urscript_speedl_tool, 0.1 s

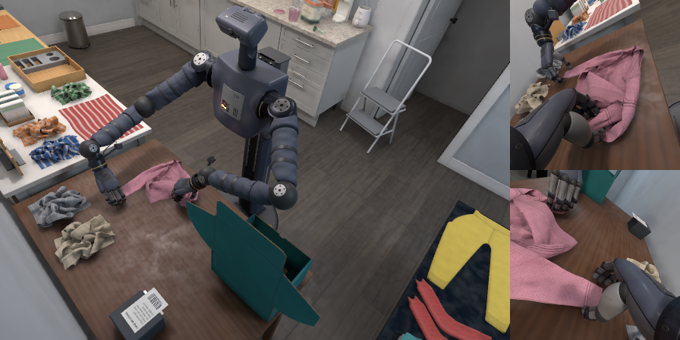R -463 1042 822, 7 100 4, 64 -1 -77, 58, tips 15 10 124, 21 83 125, 4 82 125, -13 84 122, -27 86 109. L -181 1030 834, 2 100 9, 98 0 -22, 31, tips 15 -24 124, 21 -69 125, 4 -70 125, -13 -69 122, -28 -72 109. Base. Camera 1057, 8 71 70, 99 -11 0

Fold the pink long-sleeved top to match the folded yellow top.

speedl(in_tool([0.000, 0.000, 0.000, 0.00, 0.00, 0.00]), a=5) # right
rq_move(97) # right
set_thumb([0.000, 0.000, 0.000]) # right
set_index([0.000, 0.000, 0.000]) # right
set_middle([-0.010, 0.009, -0.005]) # right
set_ring([0.000, 0.000, 0.000]) # right
set_little([0.000, 0.000, 0.000]) # right
speedl(in_tool([0.000, 0.000, 0.000, 0.00, 0.00, 0.00]), a=5) # left
rq_move(193) # left
set_thumb([0.000, 0.000, 0.000]) # left
set_index([0.000, 0.000, 0.000]) # left
set_middle([0.000, 0.012, 0.000]) # left
set_ring([0.000, 0.014, 0.000]) # left
set_little([0.000, 0.011, 0.000]) # left
set_base([0.000, 0.000, 0.00])
